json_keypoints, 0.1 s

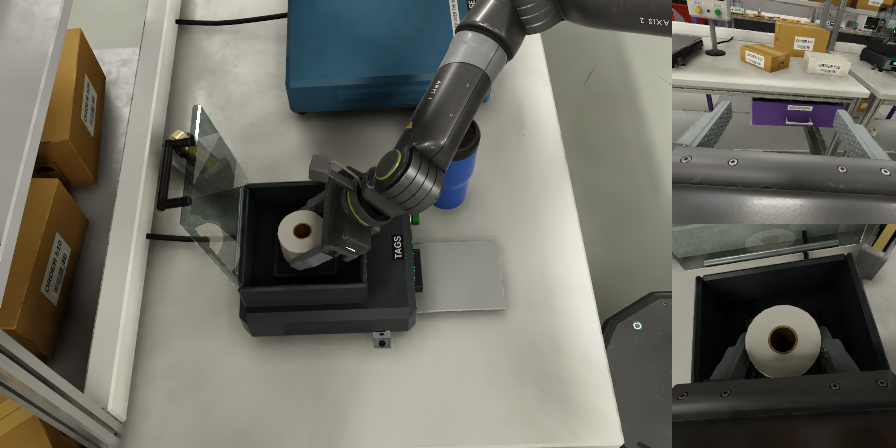R 388 -713 121, 32 -62 -72, -89 -46 0, 67. L 591 342 141, 42 -90 -12, -90 -43 4, 110. Camera 753 -374 1004, -40 -30 -87, -50 86 -7
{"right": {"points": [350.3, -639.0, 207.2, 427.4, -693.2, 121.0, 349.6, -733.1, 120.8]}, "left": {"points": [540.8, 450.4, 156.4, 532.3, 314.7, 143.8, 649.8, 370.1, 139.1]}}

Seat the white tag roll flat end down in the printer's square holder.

{"right": {"points": [349.8, -638.8, 202.7, 422.2, -695.4, 116.5, 353.8, -730.6, 116.5]}, "left": {"points": [540.8, 450.6, 156.1, 532.3, 314.9, 143.6, 649.8, 370.3, 139.0]}}
